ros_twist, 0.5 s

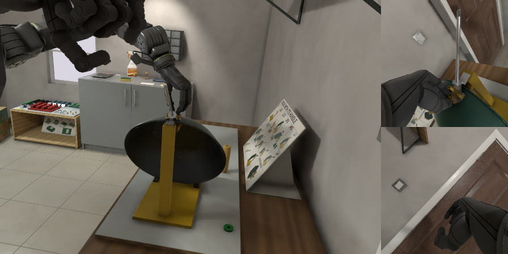R 602 -279 509, 64 0 -77, 77 0 64, 11, tips 14 23 91, 14 56 92, 5 36 62, -8 34 55, -17 33 50. L 565 216 320, 0 0 -100, -93 36 0, 7, tips 11 -30 104, 17 -51 106, 3 -47 105, -11 -45 102, -23 -46 92. Base. Camera 701 -531 538, -11 94 -33, 99 15 8

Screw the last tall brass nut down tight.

right_twist: {linear: {x: 0.000, y: 0.000, z: 0.000}, angular: {x: 0.00, y: 0.00, z: 0.00}}
right_gripper: {position: 0.011}
right_thumb: {thumb_x: 0.000, thumb_y: 0.000, thumb_z: 0.000}
right_index: {index_x: 0.000, index_y: 0.000, index_z: 0.000}
right_middle: {middle_x: 0.000, middle_y: 0.000, middle_z: 0.000}
right_ring: {ring_x: 0.000, ring_y: 0.000, ring_z: 0.000}
right_little: {little_x: 0.000, little_y: 0.000, little_z: 0.000}
left_twist: {linear: {x: -0.001, y: -0.002, z: -0.013}, angular: {x: 0.01, y: 0.00, z: 1.45}}
left_gripper: {position: 0.012}
left_thumb: {thumb_x: 0.002, thumb_y: 0.003, thumb_z: 0.000}
left_index: {index_x: 0.000, index_y: 0.000, index_z: 0.000}
left_middle: {middle_x: 0.000, middle_y: -0.007, middle_z: 0.002}
left_ring: {ring_x: 0.000, ring_y: -0.015, ring_z: 0.000}
left_little: {little_x: 0.000, little_y: -0.013, little_z: 0.000}
cmd_vel: {linear: {x: 0.000, y: 0.000}, angular: {z: 0.000}}
